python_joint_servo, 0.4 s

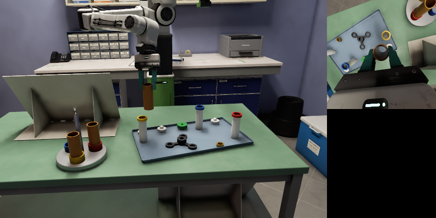R joints 73 88 -95 120 -110 75 56, 753 -90 216, 34 -3 -94, -10 -99 0, 38. Torso joints 540. Base. Camera 1651 -84 470, -93 5 -36, 7 100 -2
arm.servo_j([1.266, 1.537, -1.652, 2.101, -1.927, 1.315, 0.983])
arm.gripper.move(0.038)
torso.move(0.540)
base.move(0.000, 0.000, 0.000)

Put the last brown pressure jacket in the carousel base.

arm.servo_j([1.438, 1.557, -1.639, 1.945, -1.833, 1.240, 0.709])
arm.gripper.move(0.029)
